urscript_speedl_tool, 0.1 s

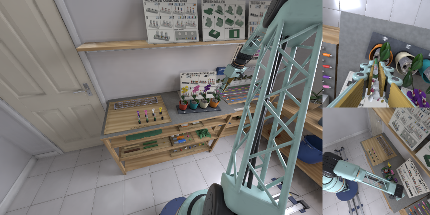R 572 527 876, -5 98 17, -96 0 -30, 11. Camera 744, 0 65 76, 100 0 0

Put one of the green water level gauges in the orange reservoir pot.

speedl(in_tool([0.002, 0.001, 0.021, 0.00, 0.00, 0.00]), a=5)
rq_move(244)
